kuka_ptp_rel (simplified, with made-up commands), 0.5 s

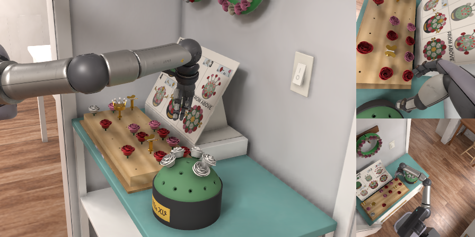R joints 112 51 68 73 -63 -80 -32, 536 -252 1047, -29 -23 -93, 56 74 -36, 62, tips 12 2 105, 20 76 106, 6 76 105, -8 34 55. Torso joints 800. Base. Camera 35 -1230 1503, 42 82 -39, 89 -45 3

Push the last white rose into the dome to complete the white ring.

PTP_REL {A1 0.19, A2 -5.55, A3 1.77, A4 17.70, A5 -1.33, A6 12.74, A7 15.32}
